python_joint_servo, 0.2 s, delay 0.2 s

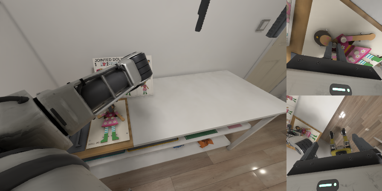R joints 150 -1 -125 63 -24 98 -132, 403 3 1285, 0 0 -100, 0 -100 0, 110. L joints 90 -8 121 91 91 59 -117, 394 442 817, 0 1 -100, -56 -83 0, 15. Torso joints 431. Base. Head 29 41. Camera 113 40 1313, 66 37 -65, 49 -87 0
right.servo_j([2.620, -0.016, -2.179, 1.094, -0.417, 1.706, -2.305])
right.gripper.move(0.110)
left.servo_j([1.568, -0.138, 2.111, 1.592, 1.586, 1.026, -2.048])
left.gripper.move(0.015)
torso.move(0.431)
base.move(0.000, 0.000, 0.000)
head.move(0.509, 0.713)

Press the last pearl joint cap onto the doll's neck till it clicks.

right.servo_j([2.619, -0.017, -2.179, 1.091, -0.417, 1.708, -2.305])
left.servo_j([1.571, -0.139, 2.112, 1.597, 1.591, 1.023, -2.053])
left.gripper.move(0.030)
